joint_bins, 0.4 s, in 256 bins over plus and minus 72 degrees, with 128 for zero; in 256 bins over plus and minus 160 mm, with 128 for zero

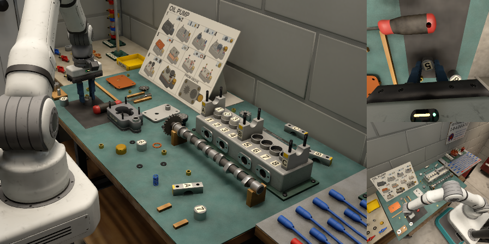R joints -56 46 93 0 42 -39, 387 485 28, 0 -1 -100, -100 -10 0, 29. Torso joints 483. Base. Camera -135 -857 709, 50 72 -48, 83 -56 1

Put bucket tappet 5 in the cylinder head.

129 120 129 128 135 127 46 128 128 128 128
